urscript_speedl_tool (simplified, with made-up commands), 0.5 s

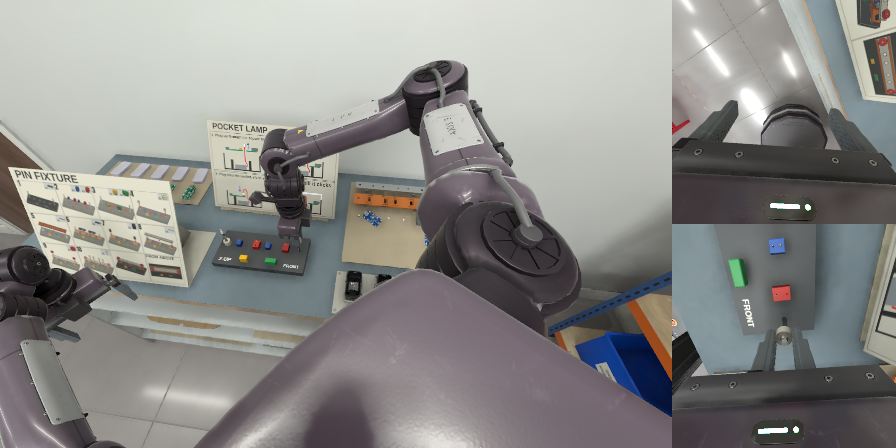R -107 591 412, 0 100 0, 13 0 99, 19. L -514 574 192, 0 100 0, 65 0 76, 110. Base. Head -49 52. Camera 680, 0 79 62, 100 0 0

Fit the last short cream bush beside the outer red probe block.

right: speedl(in_tool([0.000, 0.000, 0.066, 0.00, 0.00, 0.00]), a=5)
right: rq_move(255)
left: speedl(in_tool([0.000, 0.000, 0.000, 0.00, 0.00, 0.00]), a=5)
left: rq_move(0)
set_base([0.000, 0.000, 0.000])
set_head([0.00, 0.00])
